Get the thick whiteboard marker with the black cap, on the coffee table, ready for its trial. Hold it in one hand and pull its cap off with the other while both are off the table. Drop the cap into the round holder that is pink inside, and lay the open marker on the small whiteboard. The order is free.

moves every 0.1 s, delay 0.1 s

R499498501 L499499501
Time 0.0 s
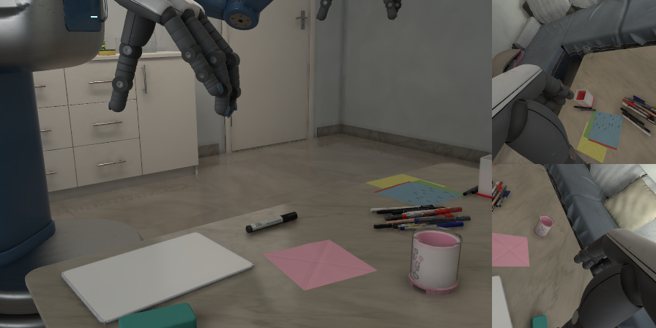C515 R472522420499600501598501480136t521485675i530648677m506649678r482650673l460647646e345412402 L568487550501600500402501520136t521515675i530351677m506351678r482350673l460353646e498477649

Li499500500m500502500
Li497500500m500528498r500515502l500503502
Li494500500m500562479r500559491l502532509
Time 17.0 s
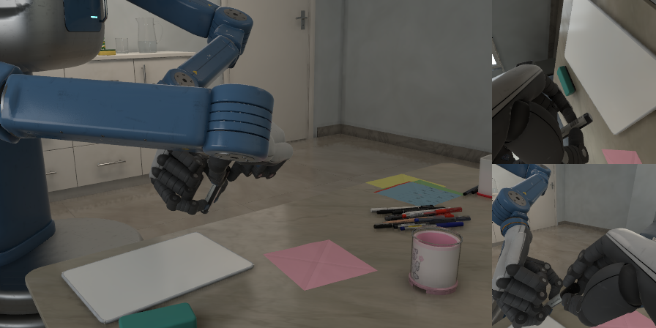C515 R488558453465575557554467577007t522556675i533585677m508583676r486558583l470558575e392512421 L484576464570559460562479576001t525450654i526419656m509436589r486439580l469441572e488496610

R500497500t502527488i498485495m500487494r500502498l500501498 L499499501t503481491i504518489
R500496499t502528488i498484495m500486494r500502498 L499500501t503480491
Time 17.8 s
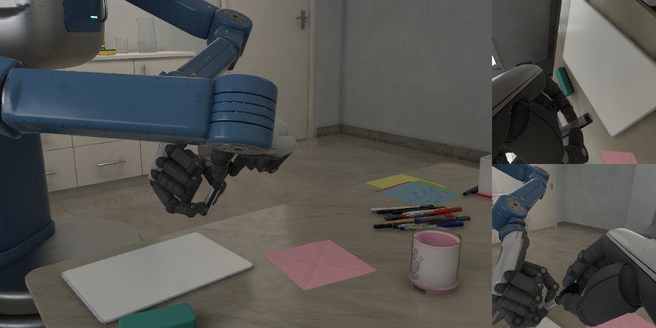C515 R490555451465575557554467577006t522556675i534584677m509582677r486561580l469559573e393510421 L483577465570559460562479576001t525450654i527419656m509436589r486439580l469441572e488498611

R504489494 L497504505
R505487493499500500500 L496505505
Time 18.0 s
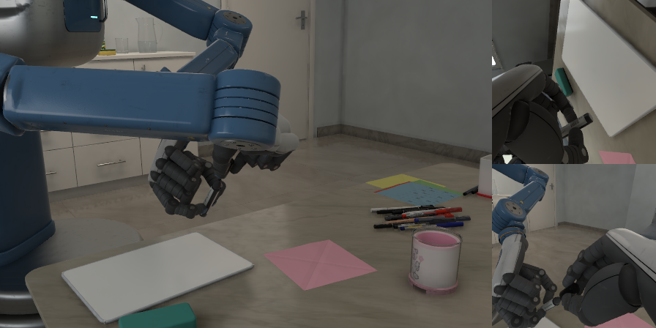C515 R490553449465575557554467577006t522556675i534584677m509582677r486561580l469559573e394510420 L483578466570559460562479576001t525450654i527419656m509436589r486439580l469441572e488499612

R508488494497502498500 L493505502500499503500
R515489494494504496500 L490504499501496507500
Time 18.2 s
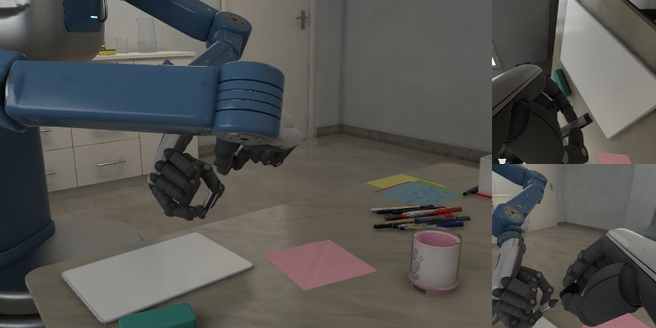C515 R492551448465575556554468577006t522556675i534584677m509582677r486561580l469559573e396509420 L482580467570560460562479576001t525450654i527419656m509436589r486439580l469441572e487500612

R528492494491507494500e511490499 L486503496502493511500
R541494494489509493500e519489502 L483503496503492514500
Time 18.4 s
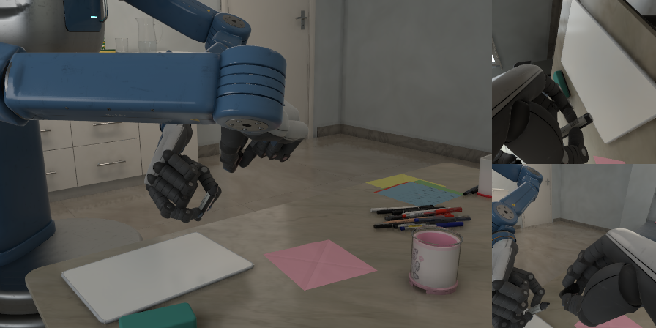C515 R496549446469579554556469577006t522556675i534584677m509582677r486561580l469559573e396507420 L480581466567564463560482578001t525450654i527419656m509436589r486439580l469441572e487501612

R549497495488510493500e525491506 L483502496504491516500
R551499496488509492500e528494509 L485501496504490517500
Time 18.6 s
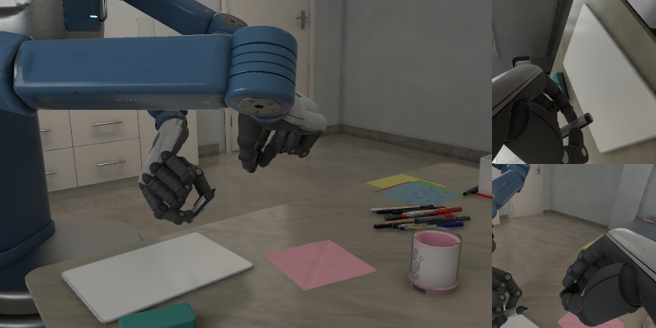C515 R505549444476584549560473575006t522556675i534584677m509582677r486561580l469559573e399505419 L476582466562571468557486581001t525450654i527419656m509436589r486439579l469441572e486501609

R552501496488509492500e529494511 L486500495504490517500e494505488
R553502496488509492500e530494512 L486500496504491516500e489515492
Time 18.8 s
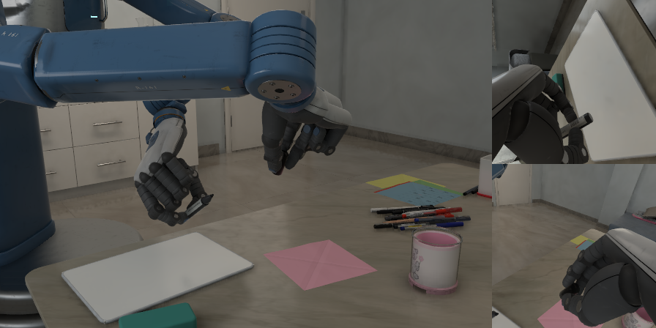C515 R516550443482588544563476574006t522556675i534584677m509582677r486561580l469559573e405504421 L473583465555579474553490584001t525450654i527419656m509436589r486439579l469441572e485501607

R553504497489510492500e531494514 L486500496504491516500e485522495
R553505497489509492500 L487500496503491516500e483525495
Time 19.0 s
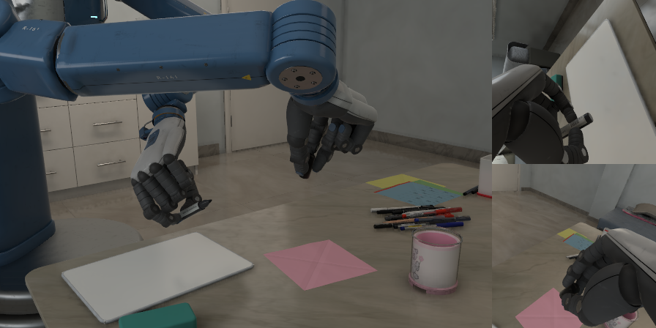C515 R527551441488592538566479572006t522556675i534584677m509582677r486561580l469559573e410502423 L470584464548586480548493587001t525450654i527419656m509436589r486439579l469441572e483503605

R553507497488509492500 L488501496503490516500e482525495
R553508498488509492500 L488503497503490516500e484520493
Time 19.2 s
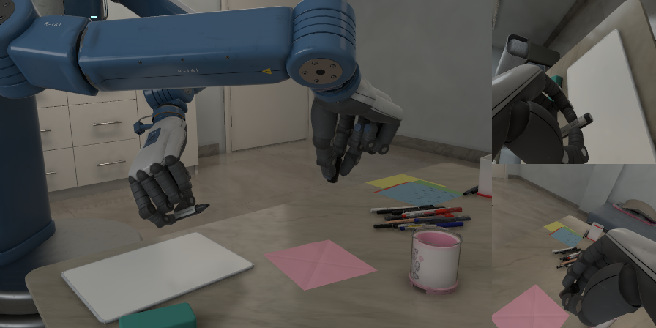C515 R538552440494594533570480569006t522556675i534584677m509582677r486561580l469559573e417501426 L467584464538591485543496590001t525450654i527419656m509436589r486439579l469441572e480508605

R553510499488509492500 L489504497503490516500
R553511499488509492500 L490505497503491516500
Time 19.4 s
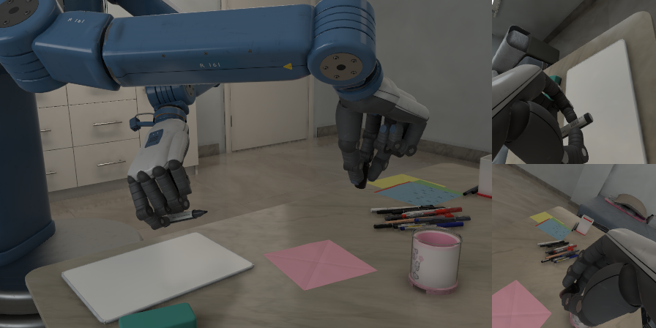C515 R549555439500597526573482566006t522556675i534584677m509582677r486561580l469559573e423499429 L464586463529595490537499593001t525450654i527419656m509436589r486439579l469441572e477512604

R552514499488509492500 L490508496503491516500
R550517500488508492500t503529488m499485492 L490511496503491515500
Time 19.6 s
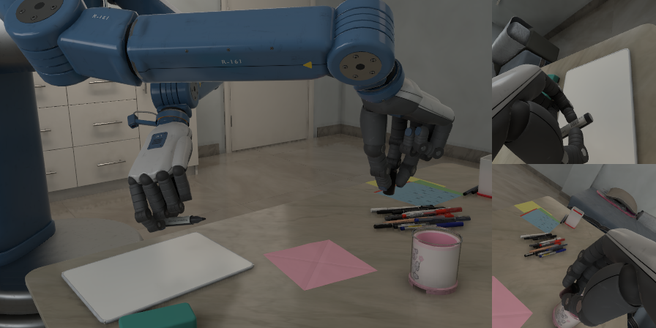C515 R560557437505598519576484563006t522556675i534584677m509582677r486561580l469559573e430497434 L462587463518598494531500595001t525450654i527419656m509436589r486439579l469441572e475514603

R544520500489508492500 L490517498503492513500
R535521501491506493500 L492520499502494510500
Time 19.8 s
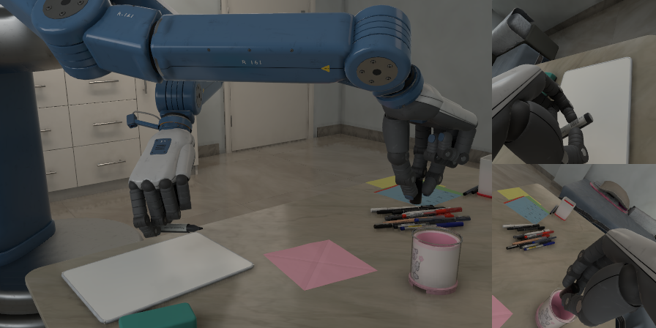C515 R570561436510599512578485560006t522556675i534585677m509582677r486561580l469559573e437495440 L459590462508600498525500597001t525450654i527419656m509436589r486439579l469441572e473516601

R522520501494504495500 L494521499501497506500
R512516501 L497516499
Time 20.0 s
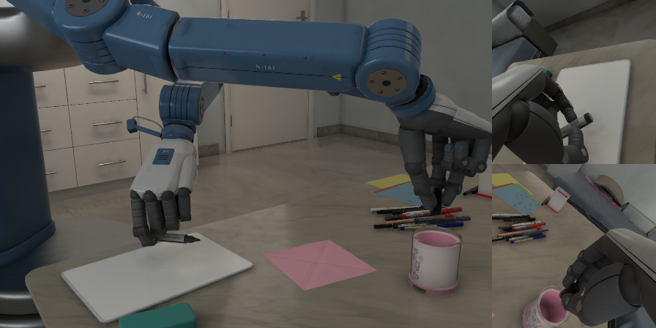C515 R577566436514599506580485558006t522556675i534585677m509582677r486561580l469559573e443494445 L457595462501600500521500598001t525450654i527419656m509436589r486439579l469441572e470518600

R503509501 L499509501
hold
